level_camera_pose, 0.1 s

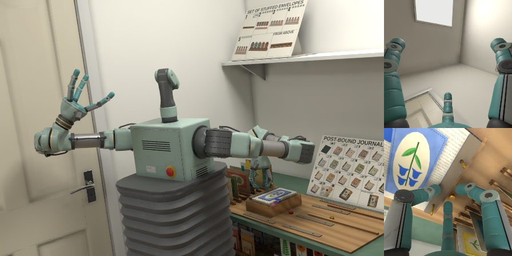R 252 655 1993, 1 100 1, -59 0 81, 30, tips 0 -23 146, 20 12 146, -20 12 146. L -360 76 1567, 64 -75 16, 76 64 -8, 142, tips 0 82 147, 71 -41 147, -71 -41 147. Base. Camera 756, -2 17 98, 99 11 0
R563664748501600501441500581030t500500500i500500500m500500500 L410519642564425516576564492142t500500500i500500500m500500500 B500500500

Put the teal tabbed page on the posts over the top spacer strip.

R562656750501600502433499574024t500503500i497498500m503498500 L410519642564425516577564492142
